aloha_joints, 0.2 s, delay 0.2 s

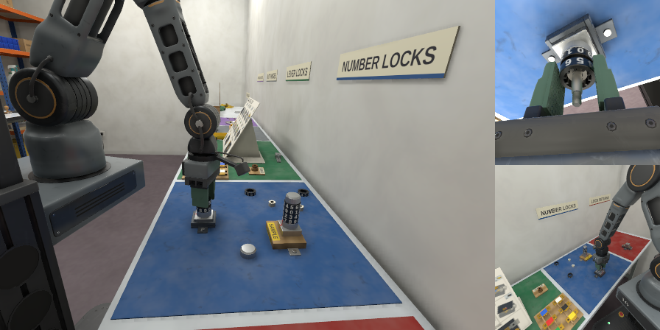R joints 79 25 136 0 20 11, 121 -303 68, 0 1 -100, -100 -1 0, 34. Torso joints 529. Base. Camera -374 -503 338, 93 18 -32, 20 -98 5
[1.371, 0.428, 2.368, -0.001, 0.352, 0.193, 0.36, 0.529, 0.000, 0.000, 0.000]

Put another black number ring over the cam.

[1.371, 0.454, 2.365, -0.001, 0.331, 0.192, 0.48, 0.529, 0.000, 0.000, 0.000]
